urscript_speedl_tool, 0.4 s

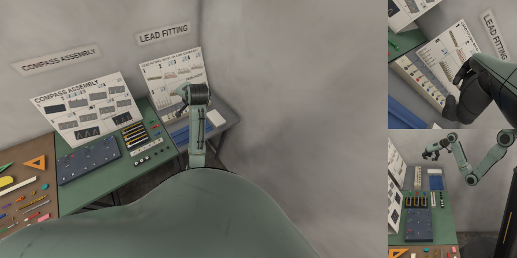R -29 537 530, 18 93 31, -56 -16 81, 16, tips 22 31 129, 23 81 131, 8 52 89, -14 49 79. Base. Head 14 56. Camera 1531, 0 83 56, 100 0 0

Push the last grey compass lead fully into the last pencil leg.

halt
